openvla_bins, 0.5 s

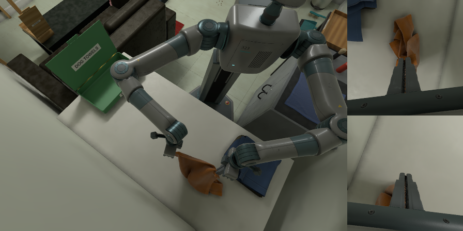R -24 184 869, -13 46 88, 23 -84 48, 3. L 228 282 841, -19 53 83, -38 74 -55, 3. Base. Camera 1112, 3 -34 -94

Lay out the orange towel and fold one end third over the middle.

128 128 128 128 128 129 2 128 128 128 128 128 129 0 128 128 128
